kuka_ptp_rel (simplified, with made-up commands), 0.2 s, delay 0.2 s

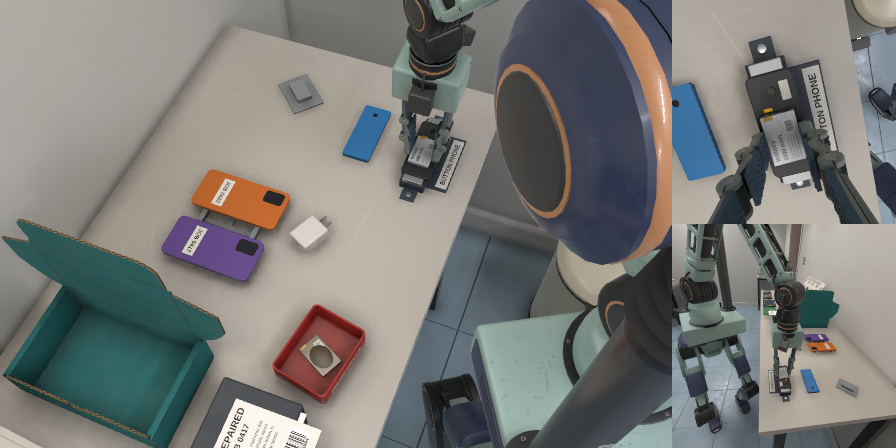R joints -22 26 0 115 0 39 51, 438 161 48, 1 0 -100, -49 -87 -1, 33. Torso joints 293. Base. Camera -219 337 917, 52 -2 -85, -12 -99 -5

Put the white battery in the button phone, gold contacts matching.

PTP_REL {A1 -0.12, A2 0.71, A3 -0.01, A4 -0.07, A5 0.00, A6 -0.58, A7 0.11}
GRIP(25.3)
